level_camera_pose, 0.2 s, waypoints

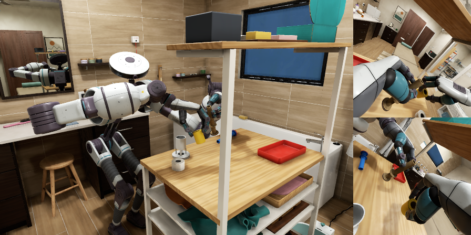R 86 342 964, 31 93 -21, 95 -30 7, 34, tips 21 28 153, 30 82 155, 5 84 155. L 161 286 1070, -62 42 -66, -73 0 68, 16, tips 21 -39 153, 30 -75 154, 6 -76 154. Camera 519, -1 28 96, 100 2 0
R522585491531593479595470507034t500500500i500500500m500500500 L540571517438542434427500568016t500500500i500500500m500500500

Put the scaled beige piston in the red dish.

R522585491531593479595470507020t501514497i500492498m500495498 L555574516445564446430500571001t503480494i500514495m500508497
